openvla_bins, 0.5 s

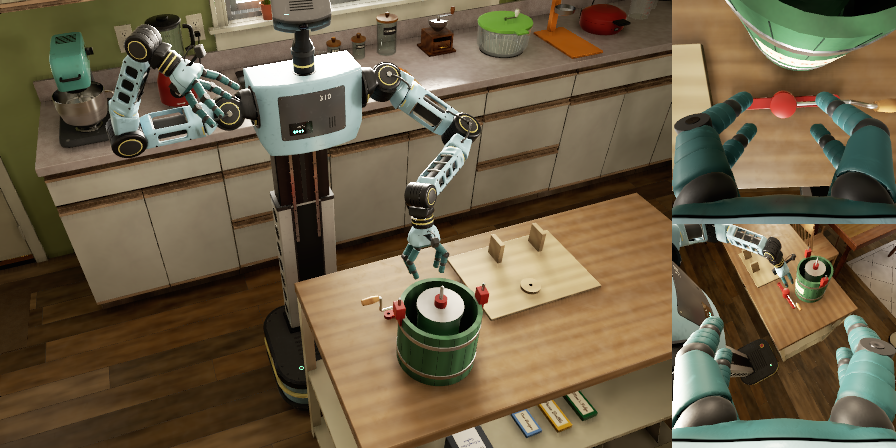R -274 -291 1439, 76 56 33, -15 65 -74, 112, tips 19 -66 131, 19 66 131, -19 66 131, -19 -66 131. L 253 126 1675, 12 92 37, -96 21 -20, 59, tips 19 38 131, 19 -38 131, -19 -37 131, -19 37 131. Base. Camera 1338, -3 -77 -64

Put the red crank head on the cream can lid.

128 128 128 128 128 128 255 128 128 128 128 128 128 128 128 128 128 128 128 129 155 154 129 123 124 135 128 128 128 128 128 128 128 128 128 128 128 128 128 128 128
